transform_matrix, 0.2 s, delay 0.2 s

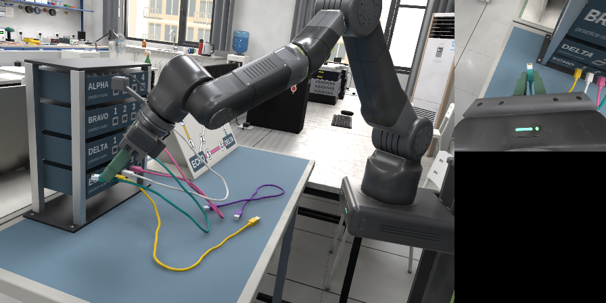R 683 458 151, 57 12 -81, 26 -97 4, 13. Camera 374 1061 414, 15 -94 -29, -98 -18 11
matrix: 0.777 0.258 0.574 0.683 0.233 -0.965 0.118 0.458 0.585 0.042 -0.810 0.151; gripper: 0.013

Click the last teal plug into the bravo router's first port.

matrix: 0.815 -0.013 0.579 0.669 -0.004 -1.000 -0.016 0.379 0.579 0.010 -0.815 0.216; gripper: 0.000
